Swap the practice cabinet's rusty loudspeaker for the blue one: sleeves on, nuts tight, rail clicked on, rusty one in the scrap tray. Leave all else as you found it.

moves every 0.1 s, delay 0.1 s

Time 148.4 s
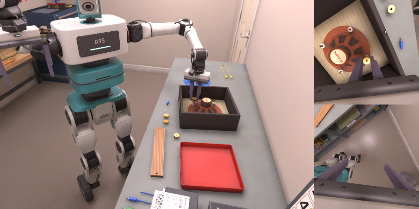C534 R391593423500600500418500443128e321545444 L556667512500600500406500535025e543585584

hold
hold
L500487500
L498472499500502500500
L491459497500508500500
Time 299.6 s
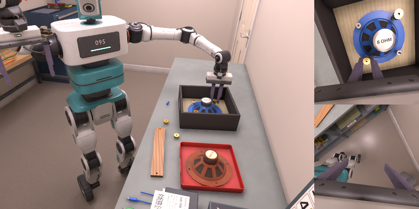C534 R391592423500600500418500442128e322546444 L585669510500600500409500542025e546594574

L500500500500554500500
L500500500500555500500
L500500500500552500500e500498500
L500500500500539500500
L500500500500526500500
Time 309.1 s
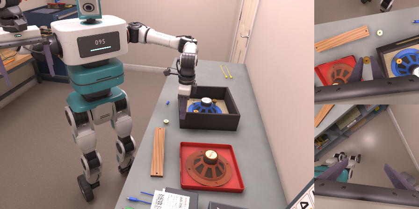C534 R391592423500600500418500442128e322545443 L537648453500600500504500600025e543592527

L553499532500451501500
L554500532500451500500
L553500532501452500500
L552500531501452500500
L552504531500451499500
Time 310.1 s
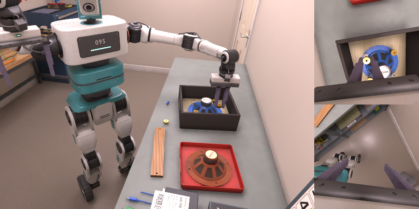C534 R391592423500600500418500442128e322545443 L583662481500600501400500501025e547597547

L500512500
hold
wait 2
L500500500
L500502500500502500500
L500504500
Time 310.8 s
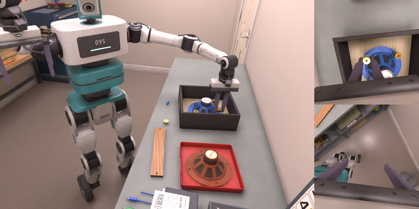C534 R391592423500600500418500442128e322545443 L583664481500600500400500501025e547598547

L499505500
L499505500
L500505500
L501506500
L500506500
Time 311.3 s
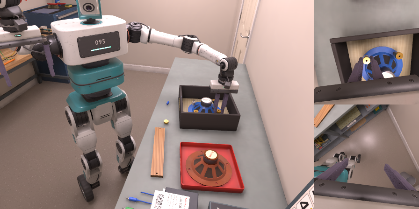C534 R391592423500600500418500442128e322545443 L583667481500600500400500502025e547599547

L500504500
L500501499
hold
hold
L500501499500512500500
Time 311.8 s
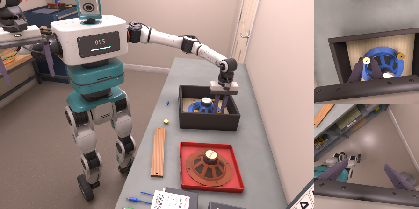C534 R391592423500600500418500442128e322545443 L583668481500600500400500504024e547599547

L500501499500526500500
L500501499499541500500
L500501499499553500500
L500501499500559500500
L500501499500560500500
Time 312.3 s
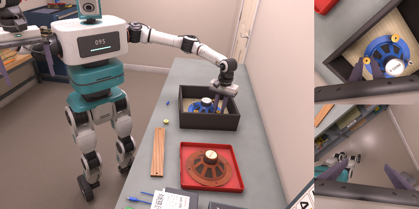C534 R391592423500600500418500442128e322545443 L583668481500600500432500573024e547599547

L500501499499560500500
L499501499500560500500
L499501499500560500500e501494500
L499501500499559500500
L499501500500559500500
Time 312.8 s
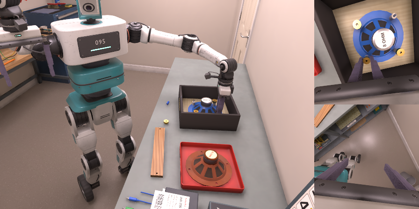C534 R391593423500600500418500442128e322545443 L583668481500600500536500593024e547597547

L499501500500560500500
L499501500500560500500
L500501500500560500500
L500501500500559500500
L500501500500559500500
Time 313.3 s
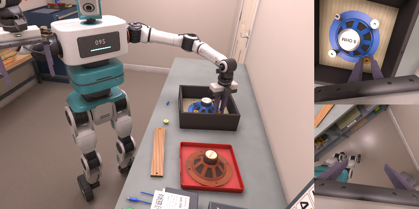C534 R391592423500600500418500442128e322545443 L583668481500600500600500508024e547597547

L500501500500560500500
L500501500500560500500
L500501500500559500500
L500501500500559500500
L500501500500560500500
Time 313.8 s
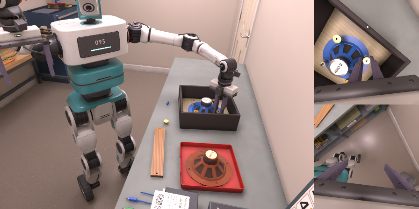C534 R391592423500600500418500442128e322545443 L583668481500600500551500414024e547596547

L501501500500560499500
L501501500500560499500
L501501500500557500500
L501501500500546500500
L501501499500532499510
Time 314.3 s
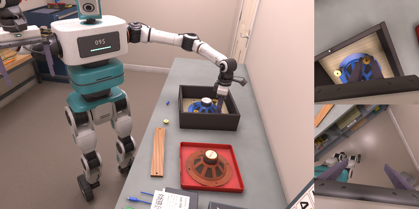C534 R391592423500600500418500442128e322545443 L583668481500600500451500413024e547596547

hold
L501501499500497500500
L501501499500472500500
L501501499500451500500
L500500500500442500500
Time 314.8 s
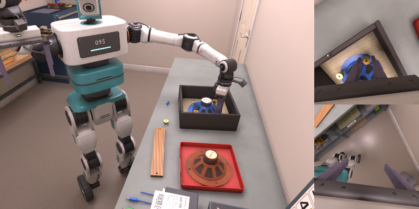C534 R391593423500600500418500442128e322545443 L583669481500600500475500403034e547596547

L499499501500440500500
L500500500500440500500e500498501
L500500500500440500500
L500500500500441500500
L500500500500441500500
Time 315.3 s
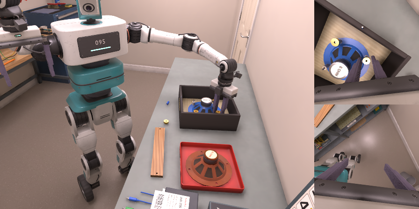C534 R391592423500600500418500442128e322546444 L583669481500600500576500435034e547596547

L500500500500440500500
L500500500500440500500
L500500500500441500500
L500500500500441500500
L500500500500440500500
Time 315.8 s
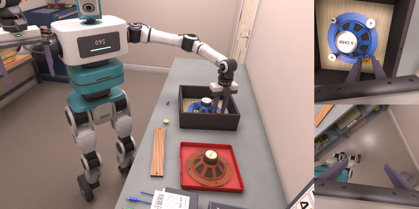C534 R391592423500600500418500442128e322546444 L583669481500600500591500540034e547597547

L500500500500440500500
L500500500500441500500
L500500500500441500500
L500500500500440500500
L500500500500440500500
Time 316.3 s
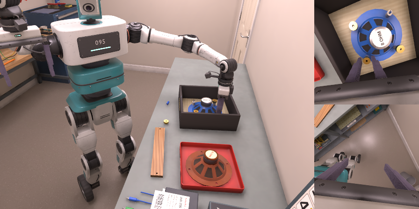C534 R391592423500600500418500442128e322546444 L583669481500600500503500600034e547598547

L500500500500441500500e500499501
L500500500500441500500
L500500500500440500500
L500500500501441500500
L500500500500448500500
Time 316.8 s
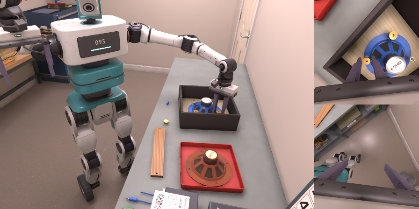C534 R391592423500600500418500442128e322545443 L583668481500600500407500538034e547599547

L500500500500457500479
L500500500500472500500
L500500500500487500500
L500501500500495500500
hold
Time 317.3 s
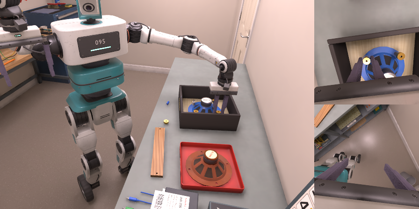C534 R391592423500600500418500442128e322545443 L583669481500600500400500503025e547599547

hold
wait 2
L500500500500512500500
L500500500500526500500
L500500500500541500500
L500500500500553500500
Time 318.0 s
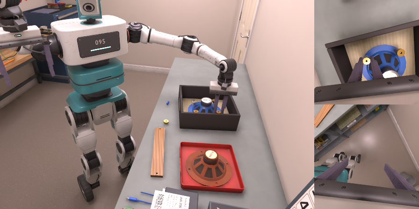C534 R391592423500600500418500442128e322545443 L583669481500600500407500538024e547599547

L500500500500558500500
L500500500500559500500
L500500500500560500500
L500500500500560500500
L500500500500559500500
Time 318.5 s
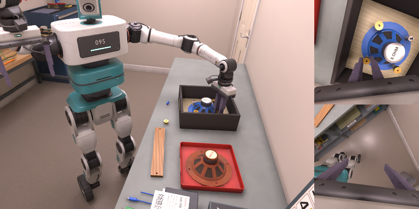C534 R391592423500600500418500442128e322545443 L583669481500600500493500600024e547598547

L500500500500559500500
L500500500500560500500
L500500500500560500500
L500500500500560499500
L500500500500560499500e501495501
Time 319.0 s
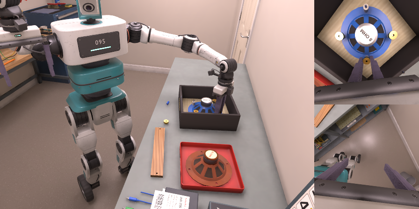C534 R391592423500600500418500442128e322545443 L583669481500600500580500560024e547598547

L500500500500559500500
L500500500500559500500
L500500499500560500500
L500500499500560500500
L500500499500560499500
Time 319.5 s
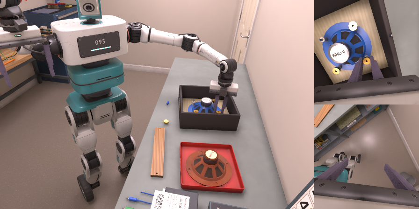C534 R391592423500600500418500442128e322545443 L583669481500600500583500444024e547596547

L500500500500560500500
L500500500500559500500
L500500500500559500500
L500500500500560500500
L500500500500558500500
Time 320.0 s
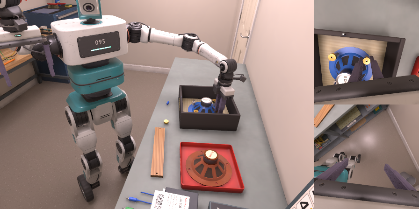C534 R391592423500600500418500442128e322545443 L583669481500600500497500400024e547596547

L500500500500546500500
L500500500500532500510
hold
L500500500500497500500
L500500500500472500500
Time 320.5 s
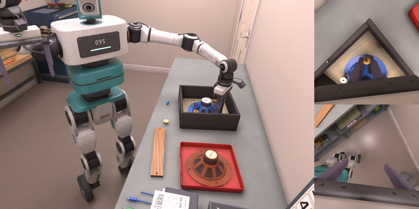C534 R391592423500600500418500442128e322545443 L583669481500600500443500418034e547596547

L500501500500451500500
L500501500500442500500
L500500500500440500500
L500500500500440500500
L500500500500441500500e500498501
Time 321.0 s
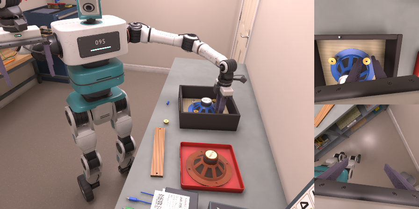C534 R391592423500600500418500442128e322545443 L583669481500600500531500405034e547597547

L500500500500441500500
L500499500500440500500
L500500500500440500500
L500500500500441500500
L499500500500441500500
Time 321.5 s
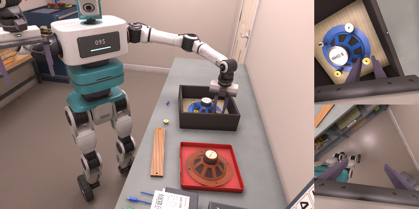C534 R391592423500600500418500442128e322545444 L583669481500600500599500486034e547597547

L500500500500440499500
L500500500500440499500
L500500500500441500500
L500500500500441500500
L500500500500440500500
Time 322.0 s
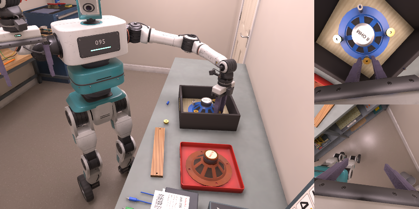C534 R391592423500600500418500442128e322545444 L583669481500600500556500583034e547598547

L500500500500440500500
L500500500500441500500
L500500500500441500500e500498501
L500500499500440500500
L500500500500440500500
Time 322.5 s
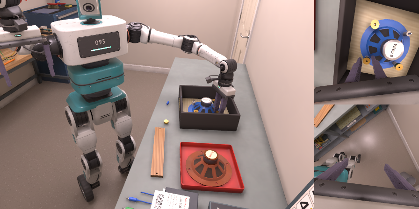C534 R391592423500600500418500442128e322545443 L583669481500600500450500586034e547598547

L500501500500442500500
L500500500500448500500
L500500500500457500479
L500500500500472500500
L500500500500486500500
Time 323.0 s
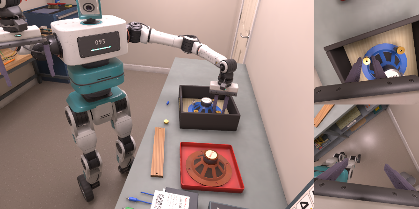C534 R391592423500600500418500442128e322545443 L583669481500600500401500510034e547599547

hold
hold
hold
hold
L500500500500512500500
L500500500500525500500
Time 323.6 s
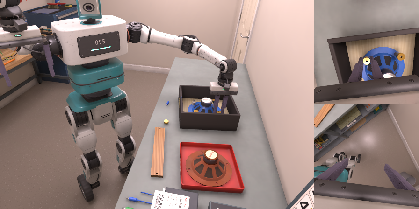C534 R391592423500600500418500442128e322545443 L583669481500600500400500505024e547599547

L500500500500540500500
L500500500500553500500
L500500500500559500500
L500500500500559500500
L500500500500559500500
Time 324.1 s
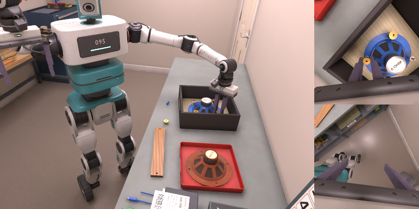C534 R391592423500600500418500442128e322545443 L583669481500600500441500581024e547599547

L500500500500560500500
L500500500500560500500
L500500500500560499500
L500500500500560499500
L500500500500559500500
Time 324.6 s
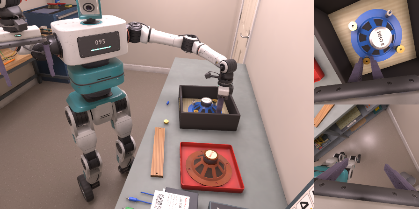C534 R391592423500600500418500442128e322545443 L583669481500600500547500588024e547598547

L500500500500559500500
L500500499500560500500
L500500499500560500500
L500500499500560500500
L500500499500559500500
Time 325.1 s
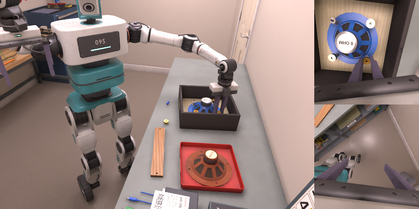C534 R391592423500600500418500442128e322545443 L583669481500600500600500496024e547597547

L500500499500559500500
L500500499500560500500
L500500499500560500500
L500500499500560500500
L500500500500560500500e501494500
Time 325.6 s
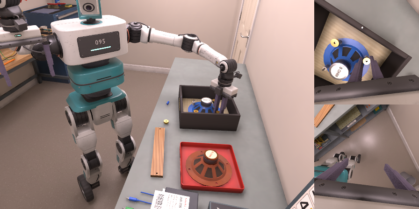C534 R391592423500600500418500442128e322545443 L583669481500600500530500405024e547597547

L500500500500559500500
L500500500500557500500
L500500500500547500500
L500500500500532500510
hold
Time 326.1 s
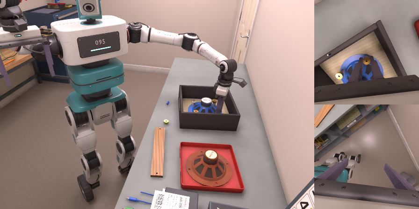C534 R391592423500600500418500442128e322545443 L583669481500600500446500416024e547595547

L500500500500497500500
L500500500500472500500
L500500500500451500500
L500500500500442500500
L500500500500441500500
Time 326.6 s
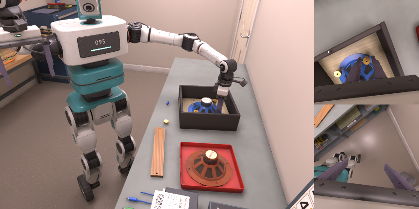C534 R391592423500600500418500442128e322545443 L583669481500600500486500401034e547596547

L500500500500440500500
L500500500500440500500
L500501500500441500500
L500501500500441500500
L500500500500440500500
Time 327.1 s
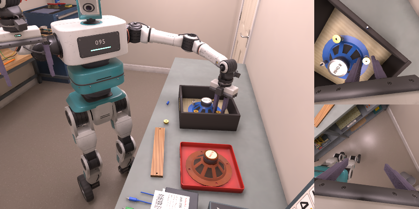C534 R391592423500600500418500442128e322545443 L583669481500600500583500444034e547597547

L500500500500440500500
L500500500500441500500
L500500500500441500500
L500500500500440500500
L500500500500440500500
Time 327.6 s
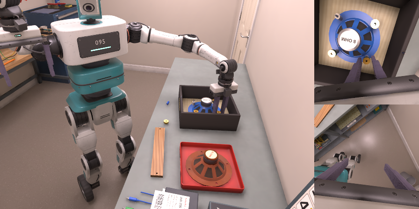C534 R391592423500600500418500442128e322545443 L583669481499600500586500551034e547598547

L500500500500441500500
L499500500500441500500e501498500
L500500500500440500500
L500499500500440500500
L500500501500441500500
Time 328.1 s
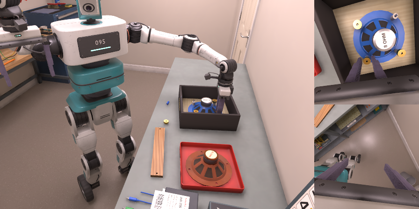C534 R391592423500600500418500442128e322546444 L583669481500600500492500600034e547598547

L500500500500441500500
L500500500500440500500
L500500500500441500500
L500500500500448500500
L500500500500457501479
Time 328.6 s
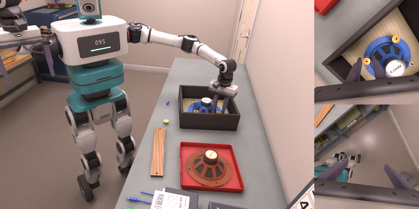C534 R391592423500600500418500442128e322546444 L583669481500600500407501538034e547599548

L500500500500472501500
L500500500500487500500
L500500500500495500500
hold
hold
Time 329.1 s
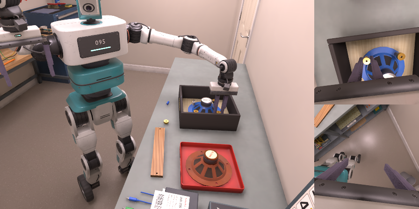C534 R391592423500600500418500442128e322546444 L583669481500600500400500502024e547599547

hold
hold
L500500500500512500500
L500500500500526500500
L500500500500541500500
L500500500500553500500
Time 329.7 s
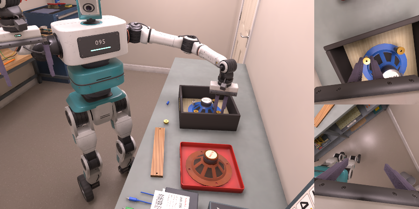C534 R391592423500600500418500442128e322546444 L583669481500600500412500547024e547599547

L500500500500558499500
L500500500500559499500
L500500500500560499500
L500500500500560500500
L500500500500560500500
